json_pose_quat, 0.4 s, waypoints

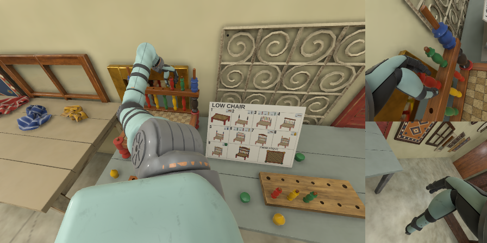R 534 -211 399, -1 0 -100, 100 0 -1, 81, tips 13 -10 103, 18 89 104, 3 90 105. L 65 795 320, 2 0 -100, -85 -53 -1, 31, tips 13 -18 105, 20 -61 105, 5 -61 105. Base. Head 81 43. Camera 41 85 712, 6 72 -69, 99 -15 -7
{"right": {"position": [0.534, -0.211, 0.399], "rotation": [0.003, -0.708, -0.706, 0.003], "gripper": 0.081, "thumb": [0.013, -0.010, 0.103], "index": [0.018, 0.089, 0.104], "middle": [0.003, 0.090, 0.105]}, "left": {"position": [0.065, 0.795, 0.320], "rotation": [0.002, -0.876, 0.483, -0.009], "gripper": 0.031, "thumb": [0.013, -0.018, 0.105], "index": [0.020, -0.061, 0.105], "middle": [0.005, -0.061, 0.105]}, "base": [0.000, 0.000, 0.000], "head": [1.417, 0.751]}

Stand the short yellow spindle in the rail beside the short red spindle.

{"left": {"position": [0.078, 0.779, 0.423], "rotation": [0.001, -0.855, 0.518, -0.008]}}
